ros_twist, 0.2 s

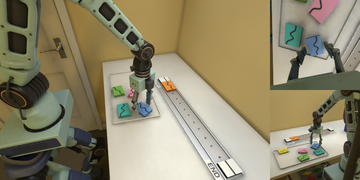R 440 19 40, 0 0 -100, 85 53 -1, 75. Base. Camera 324 -435 526, 14 76 -64, 98 -21 -4

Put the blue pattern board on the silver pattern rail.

twist: {linear: {x: 0.000, y: 0.000, z: -0.022}, angular: {x: 0.00, y: 0.00, z: 0.00}}
gripper: {position: 0.075}
cmd_vel: {linear: {x: 0.000, y: 0.000}, angular: {z: 0.00}}
